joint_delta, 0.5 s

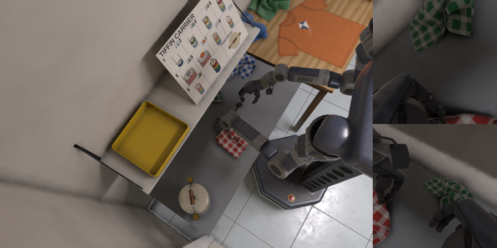R joints -42 -2 24 85 22 -45 0, 426 -14 117, -10 34 -93, 96 27 0, 40, tips 15 19 124, 24 74 125, 6 75 125, -10 40 66, -21 39 59. L joints 26 15 -44 64 5 -56 16, 465 163 39, -31 0 -95, -95 0 31, 0, tips 14 -36 125, 24 -48 125, 9 -51 125, -10 -43 56, -22 -42 51. Torso joints 803. Base. Camera 206 580 1484, 29 -21 -93, -82 -56 -13

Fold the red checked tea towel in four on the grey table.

R502514499466494521490501t500500500i500501500m500500500r500500499l500500500 L465542502430525536516500t504475490i497511495m497510494r500500500l501501501 B500500500
